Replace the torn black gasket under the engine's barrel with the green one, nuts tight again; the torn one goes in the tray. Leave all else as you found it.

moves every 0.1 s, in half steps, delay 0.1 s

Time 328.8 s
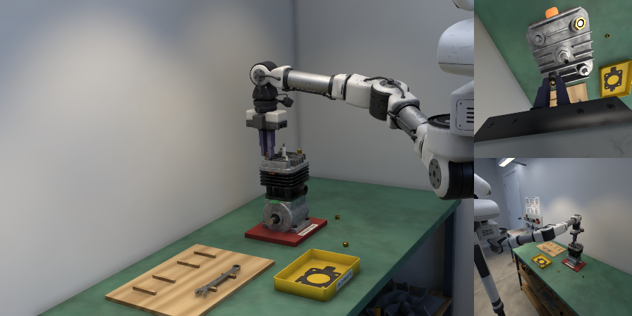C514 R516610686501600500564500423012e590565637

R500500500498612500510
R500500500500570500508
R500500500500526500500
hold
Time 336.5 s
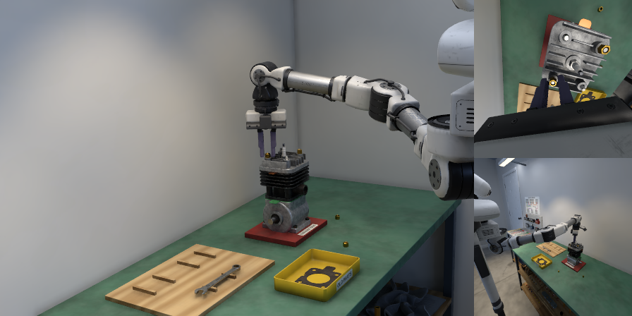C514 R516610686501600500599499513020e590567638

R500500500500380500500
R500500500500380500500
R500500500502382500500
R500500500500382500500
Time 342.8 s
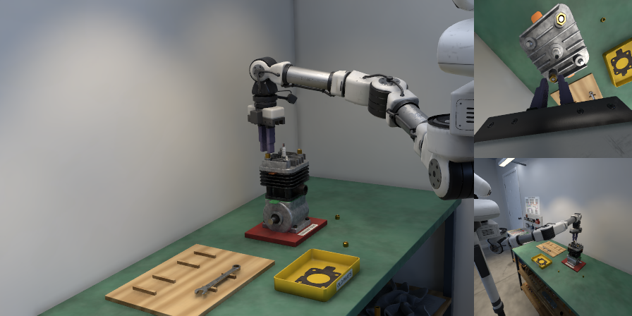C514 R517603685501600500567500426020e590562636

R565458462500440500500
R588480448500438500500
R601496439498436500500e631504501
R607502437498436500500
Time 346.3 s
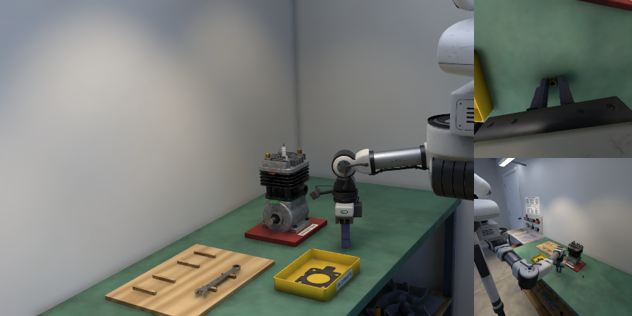C514 R566669656501600500520500598020e651599630

hold
hold
hold
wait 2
R500484500500492500500
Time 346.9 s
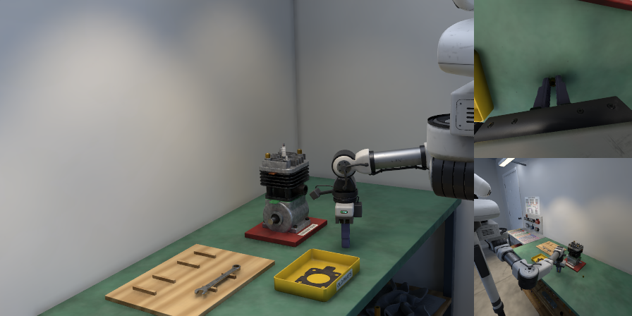C514 R566669656501600500520500598012e651599630

R500464500500480500500
R500432500502460500500e508468499
R502404500500444500500
R500386500500432500500
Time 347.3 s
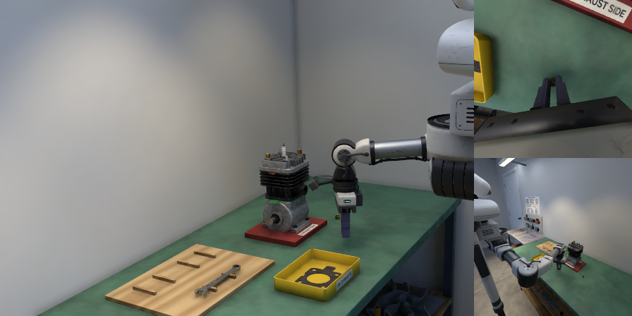C514 R566656656501600500493500600012e652592630

R500378500500428500500
R500376500500426500500
R500376500498424500500
R500378500498424500500
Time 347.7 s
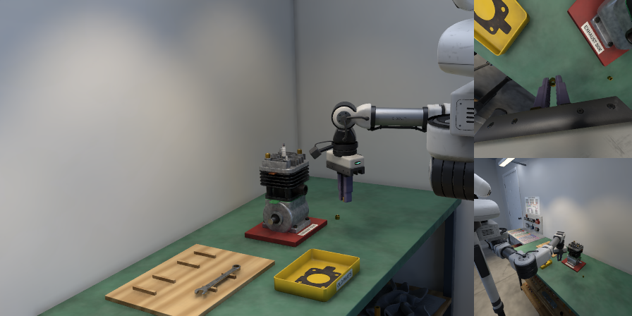C514 R566629656500600500443500582012e652579630

R498380500500426500500e486440497
R489390507500426500500e478432498
R475404514500424500500e466440503
R456426524500424500500e449444508
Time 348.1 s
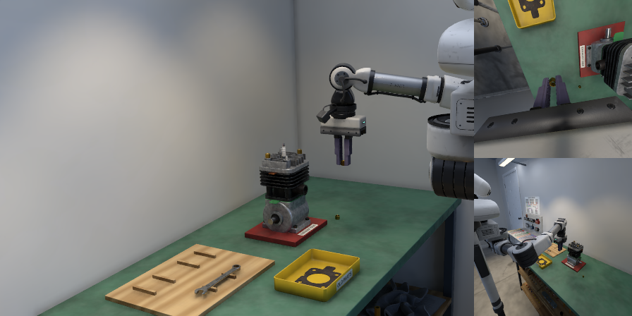C514 R564606658500600500408500540012e647566630

R439448535500426500500e431460518
R418470549500426500500
R402488556502424500500
R395498561502424500500
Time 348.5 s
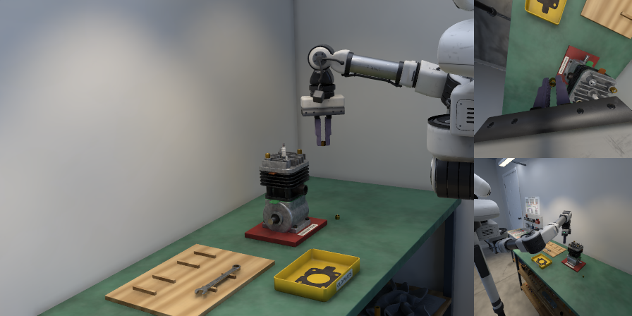C514 R547598667500600499401500486012e628561635

R397504561502428500500
R418516549502438500500
R445530533502452502500
R473524518502472502500
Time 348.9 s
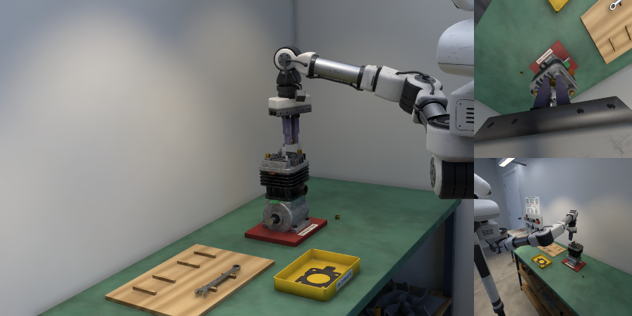C514 R530601677501600499417500444012e608565639

hold
R498502500
hold
R500502500
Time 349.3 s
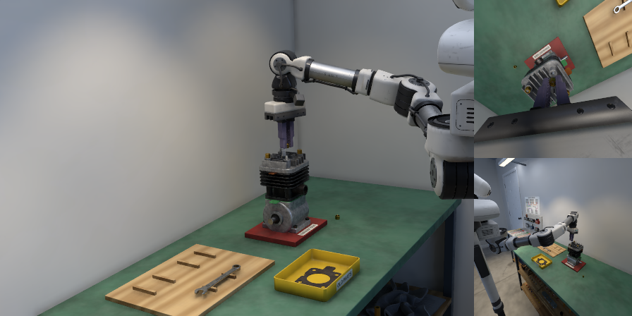C514 R529602678501600500420500440012e607565639

R500512500
R500522500
R500524498
R500518498
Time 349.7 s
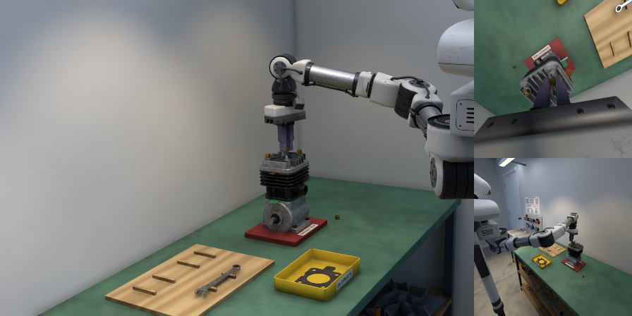C514 R529606678501600500420500441012e607567639

R500514500
R500514502
R500512500
R500510500
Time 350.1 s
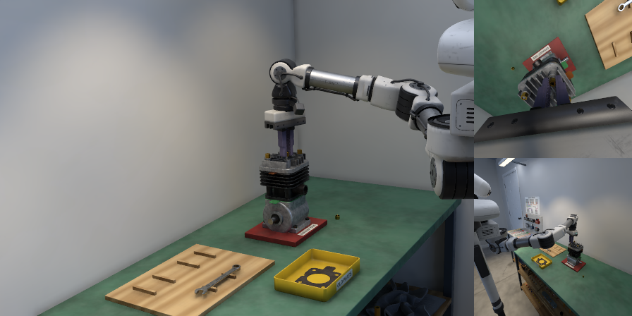C514 R529608678501600500420500441012e608569640

hold
hold
hold
R500498498500546500500
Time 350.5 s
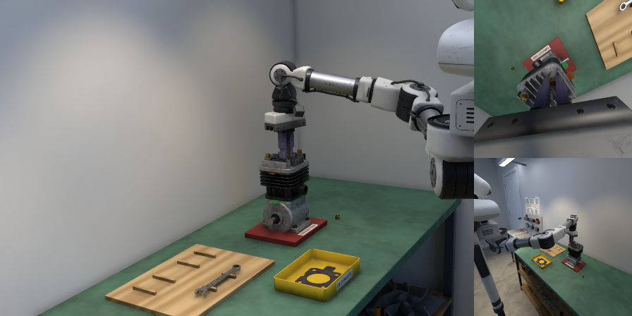C514 R529609678501600500420501441012e608569640

R500500498500594500500
R500500498500616500500
R500500500500618500500
R500500500500618500500
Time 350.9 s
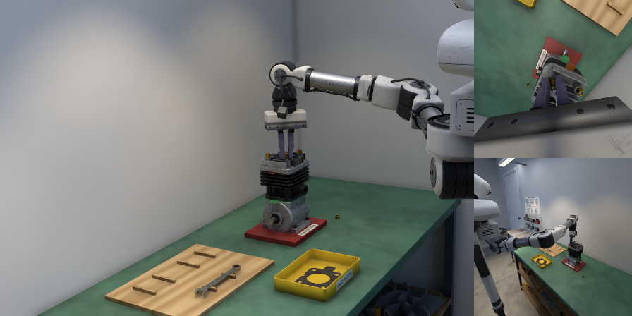C514 R529609678501600500401501512012e608567639

R498500500500618500500
R498500500500618500500
R498500500500618500500
R500500500500618500500
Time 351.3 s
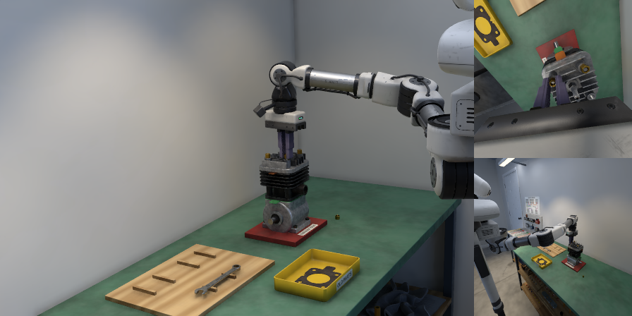C514 R529609678501600500445500583012e608564639

R500500500500618500500
R500500500500618500500
R500500500500618500500
R500500500500618500500
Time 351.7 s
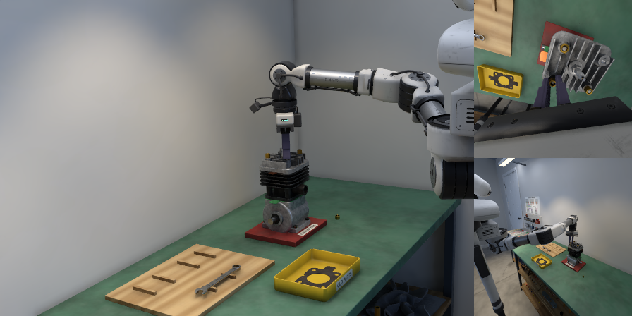C514 R529609678501600500527500596012e608561638

R500500500500618500500
R500500500500618500500
R500500500500618500500
R500500500500618500500
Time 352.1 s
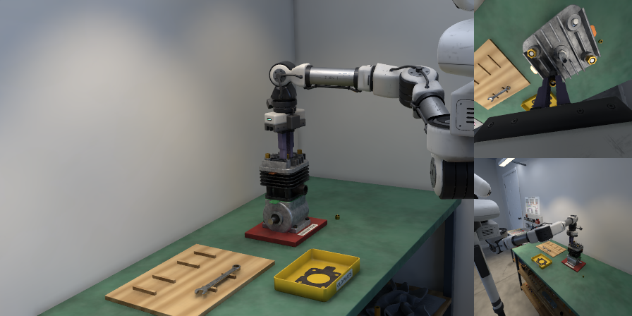C514 R529609678501600500591499542012e608557636

R500500500500618500500e500492498
R500500500500618500500e500504502
R500500500500618500500
R500500500500618500500e500500500
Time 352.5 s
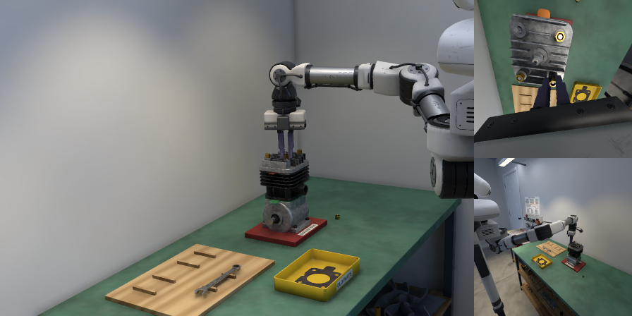C514 R529609678501600500591499459012e608556636

R500500500500616500500e500504502
R500500500500616500500
R500500498500612500510
R500500498500572500508
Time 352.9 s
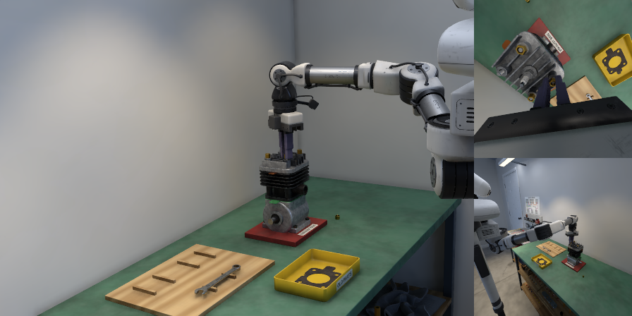C514 R529609678501600500530500405012e608555636

hold
R500500500500504500500
R500500502500492500500
R500500500500452500500
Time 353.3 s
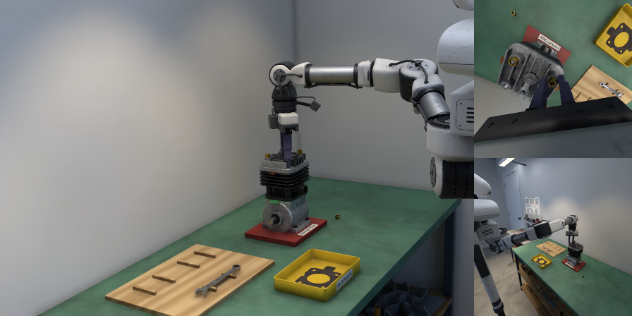C514 R529609678501600500520500402022e608554635

R500500500500408500500
R500500500500384500500
R500500500500380500500
R500500500500380500500
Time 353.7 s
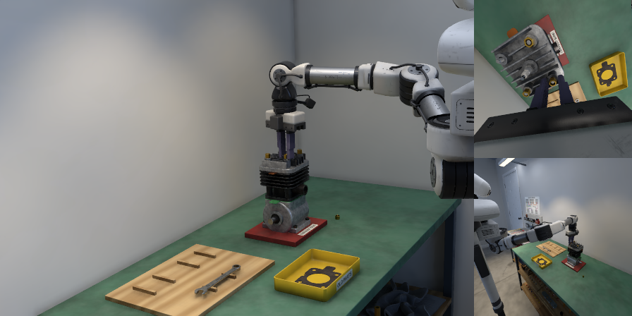C514 R529609678501600500582499443020e608558637

R500500500500380500500
R500500500500380500500
R500500500500382500500
R500500500500382500500
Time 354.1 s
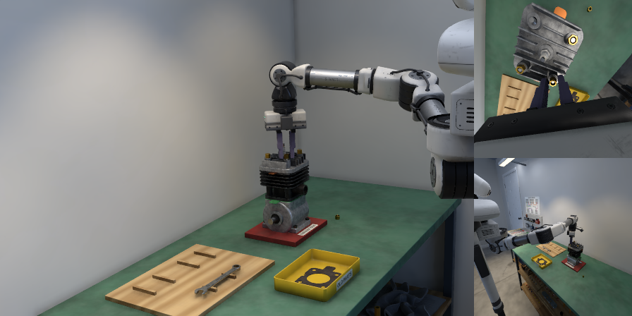C514 R529609678501600500597499526020e608562638

R500500502500380500500
R500498500500380500500
R500500500500380500500
R500500500500380502500
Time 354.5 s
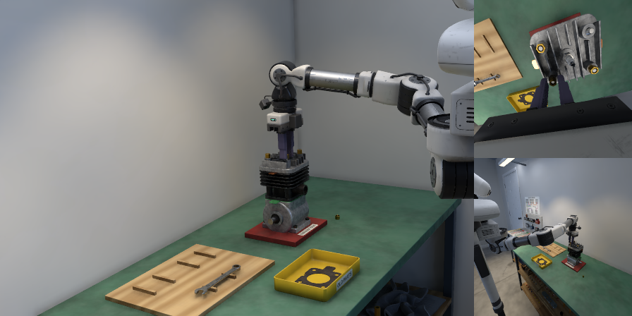C514 R529609678501600500542500591020e608565639

R500500500500380502500
R502500500500382500500
R500500500500382500500
R500500500500380500500
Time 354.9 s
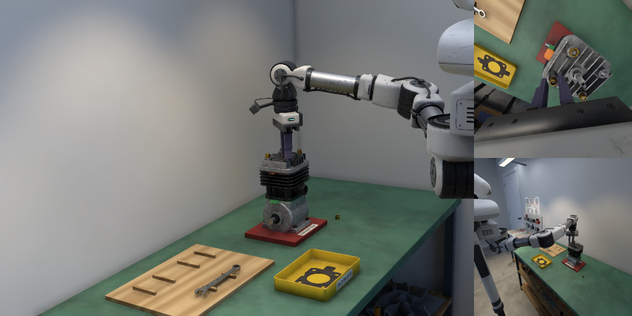C514 R529609678501600500458500591020e608567640

R500500500500380500500
R500500500500380500500
R500500500500380500500
R500500500500380500500
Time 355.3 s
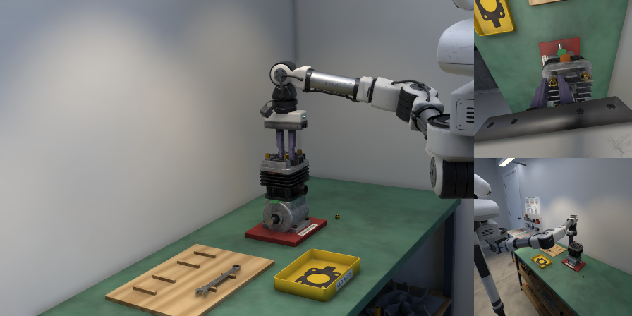C514 R529609678501600500403501526020e608569640

R498500500500380500500e498492498
R500500500500382500500
R500498500500390500480
R500500500500428500500
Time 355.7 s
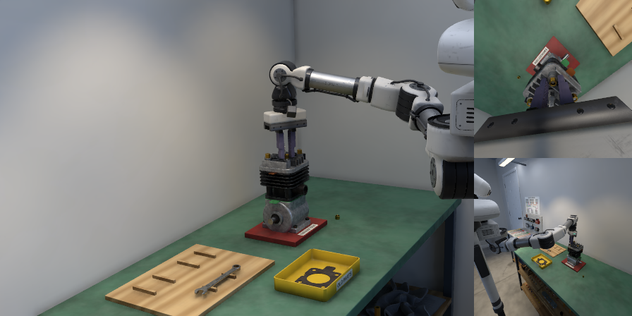C514 R529609678501600500417501445020e608569640

hold
R500500500
hold
hold
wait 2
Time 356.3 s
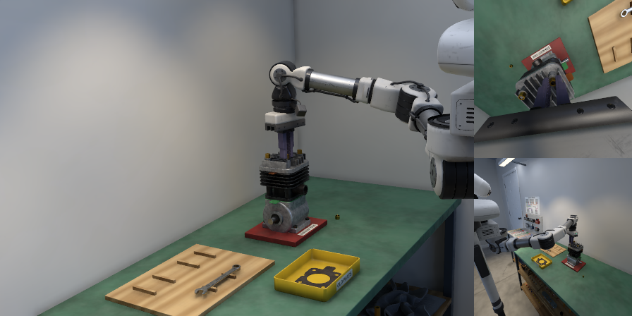C514 R529609678501600500424501435012e608570640

R500500500500548500500
R500500500500596500500
R500500500500618500500e504482496
R500500500500618500500
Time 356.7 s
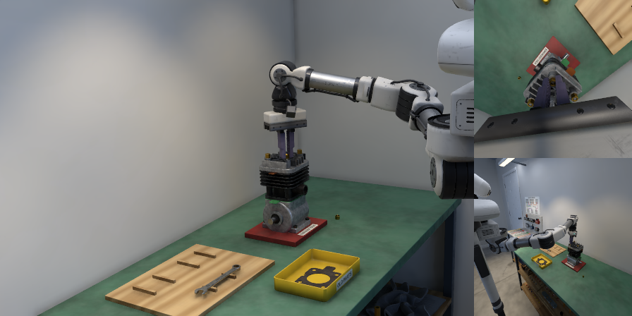C514 R529609678501600500401501485012e608568640

R500500500500620500500
R500500500500620500500
R500500500500620500500
R500500500500620500500
